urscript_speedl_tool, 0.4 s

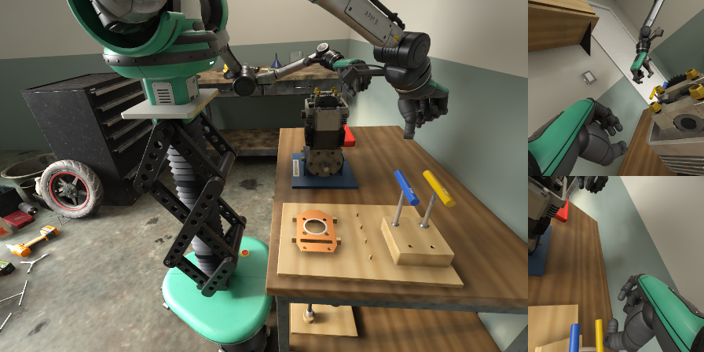R 325 223 525, 25 97 -8, 66 -11 74, 20, tips 17 24 106, 16 74 108, 6 43 74, -10 40 66, -22 39 60. L 302 201 878, 27 81 -52, -35 59 73, 16, tips 15 -31 124, 21 -62 125, 4 -62 125, -12 -63 122, -28 -65 109. Base. Camera 1242, -3 51 86, 100 6 0

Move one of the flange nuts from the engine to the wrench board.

speedl(in_tool([0.077, 0.035, -0.078, 0.19, 0.21, 0.83]), a=5) # right
rq_move(207) # right
set_thumb([-0.002, -0.007, -0.002]) # right
set_index([0.001, -0.010, -0.001]) # right
set_middle([0.000, 0.003, 0.000]) # right
set_ring([0.000, 0.000, 0.003]) # right
set_little([0.002, 0.000, 0.000]) # right
speedl(in_tool([0.000, 0.000, 0.000, 0.00, 0.00, 0.00]), a=5) # left
rq_move(212) # left
set_thumb([0.000, 0.000, 0.000]) # left
set_index([0.000, 0.000, 0.000]) # left
set_middle([0.000, 0.000, 0.000]) # left
set_ring([0.000, 0.000, 0.000]) # left
set_little([0.000, 0.000, 0.000]) # left
set_base([0.000, 0.000, 0.000])
